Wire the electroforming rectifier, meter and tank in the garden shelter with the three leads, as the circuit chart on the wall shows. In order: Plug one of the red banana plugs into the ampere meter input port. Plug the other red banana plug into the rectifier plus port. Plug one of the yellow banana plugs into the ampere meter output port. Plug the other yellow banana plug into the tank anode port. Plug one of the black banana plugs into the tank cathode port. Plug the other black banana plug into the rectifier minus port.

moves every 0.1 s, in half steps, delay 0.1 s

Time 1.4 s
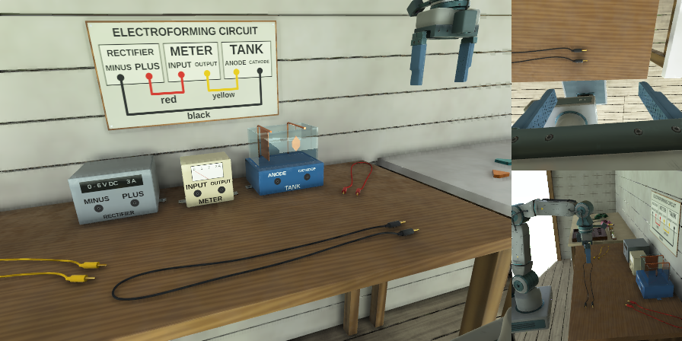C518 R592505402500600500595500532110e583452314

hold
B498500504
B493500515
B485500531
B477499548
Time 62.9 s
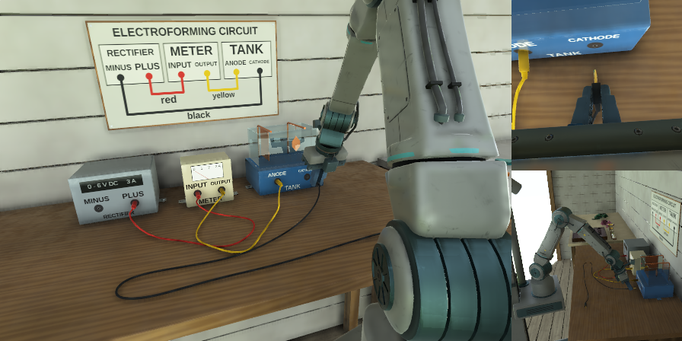C518 R541574450488589543596500527011e548465357

hold
R498500514
R497500525
R495502532
R493500531
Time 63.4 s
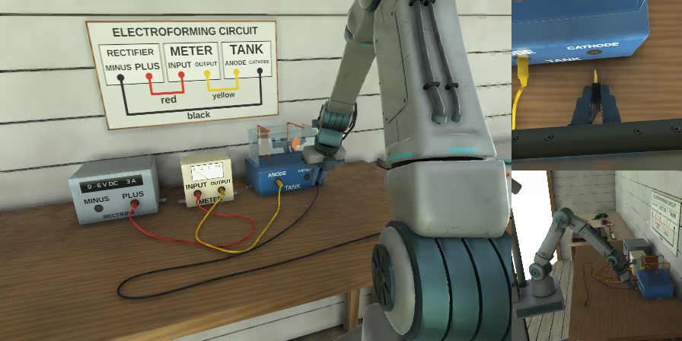C518 R540574453488589543596500527011e548466359

R492498526
R494500522
R496500518
R496500518
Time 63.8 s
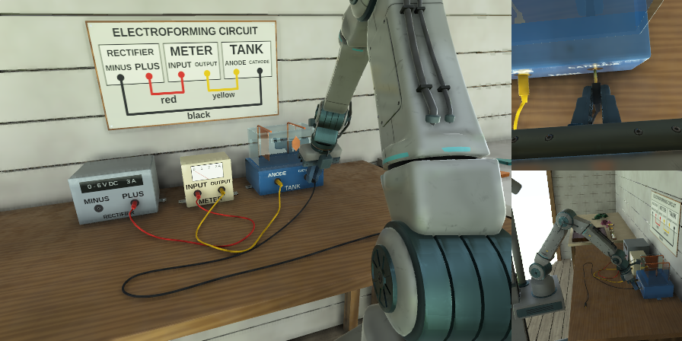C518 R539574458488589543596500527011e547468363

R493498521
R493498523
R492500526
R494500525
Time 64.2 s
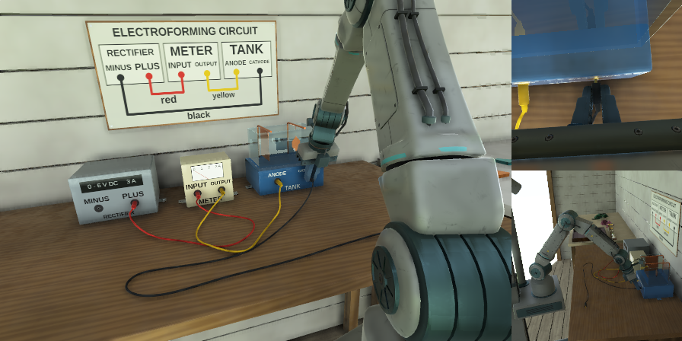C518 R538574461488590542596500527011e546470365

R494500525
hold
hold
R499498506
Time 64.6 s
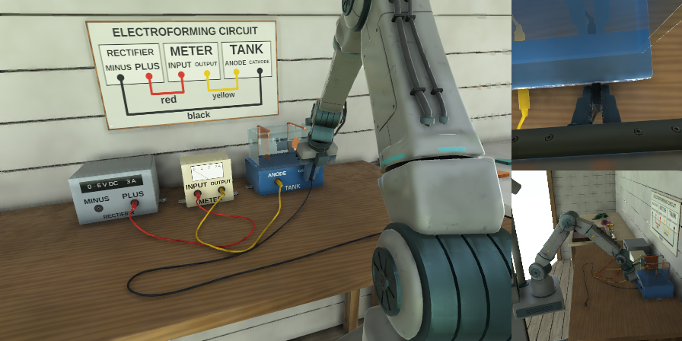C518 R538574463488590542596500527011e545471367

R502498499
R500498497
R500498497
hold
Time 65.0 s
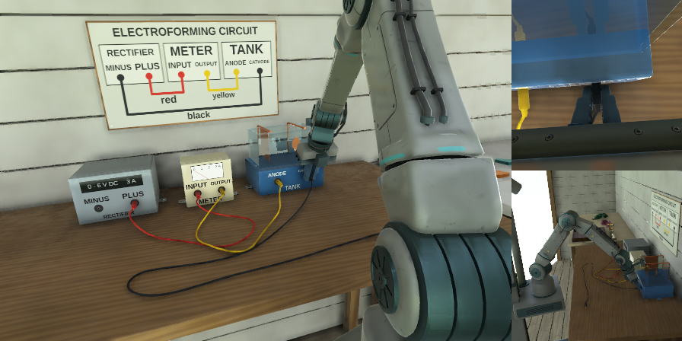C518 R538574463488589543596500527011e545470366

hold
R500498497500500500519
hold
hold
hold
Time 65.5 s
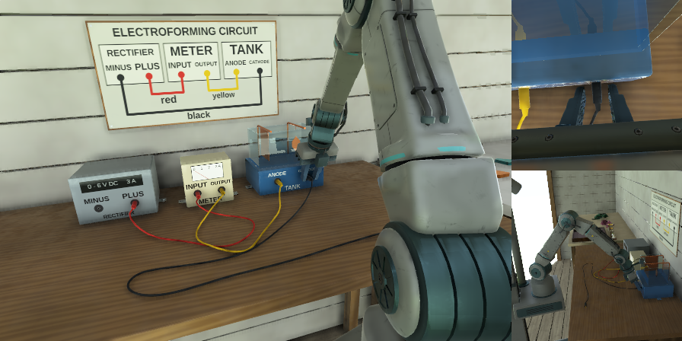C518 R538574462488589544596500527030e545470366

R504490492
R509468475
R518454455500510500500
R527458441500530500500
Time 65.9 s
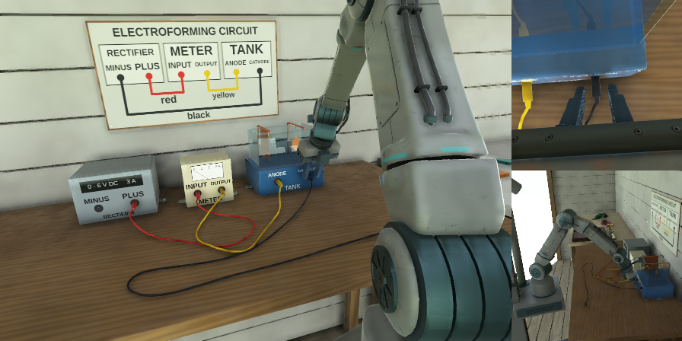C518 R539570459488589544597500526030e546468363

R534472430500546500500
R539484426500552500500
R542490424500554500500
R544496423500554500500
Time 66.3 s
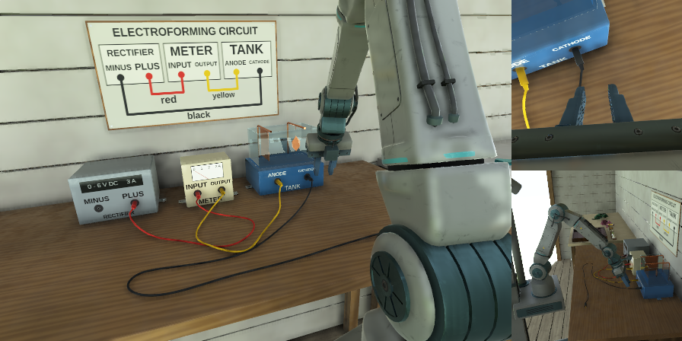C518 R545565447500589546600500500030e540461350

R543500421499556498500
R543502421499556498500
R544502423499556498500
R545502422499554498500
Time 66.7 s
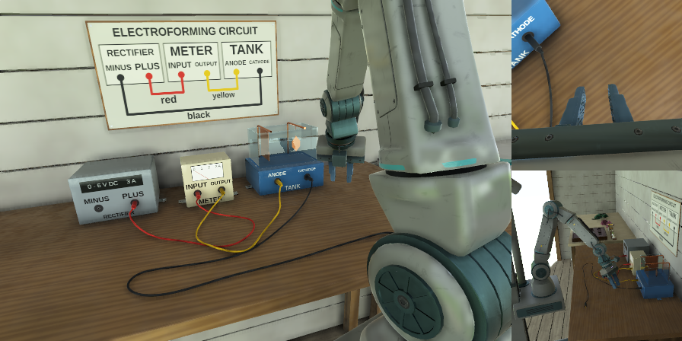C518 R555565429518589542591500459030e533457339

R544504420499554498500
R541506420499554498500
R541508420499556498500
R540508421500556500500
